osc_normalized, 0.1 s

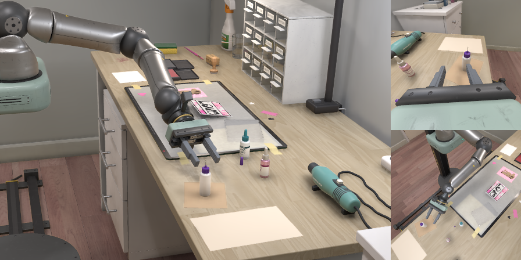R 478 -523 60, 20 -90 -38, -97 -24 5, 50. Camera 18 -1928 742, 27 89 -38, 96 -28 2

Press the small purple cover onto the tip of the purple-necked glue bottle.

[0.069, 0.042, 0.009, 0.075, 0.059, 0.123, 0.09]
